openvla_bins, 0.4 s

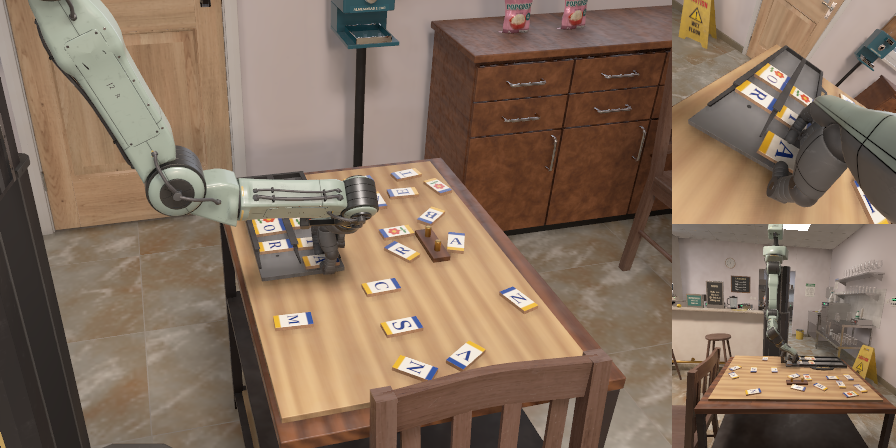R -30 85 1623, -10 85 51, -24 -52 82, 19, tips 22 30 129, 23 81 130, 8 54 76, -14 51 68. Base. Camera 944, 1 -85 -52

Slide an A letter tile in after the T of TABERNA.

120 113 158 128 128 128 8 128 128 128 128 128 128 128 128 128 128 128 128 128 128 128
